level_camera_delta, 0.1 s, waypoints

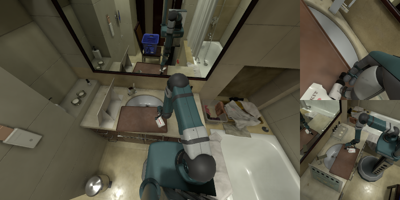R 98 907 475, 4 100 4, -23 -3 97, 12, tips 16 34 123, 21 60 124, 4 62 125. Base. Head 8 55. Camera 1754, 0 82 57, 100 0 0

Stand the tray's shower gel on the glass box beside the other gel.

R500500501500500500496t500499500i500501500m500501500 B500500500 E500500
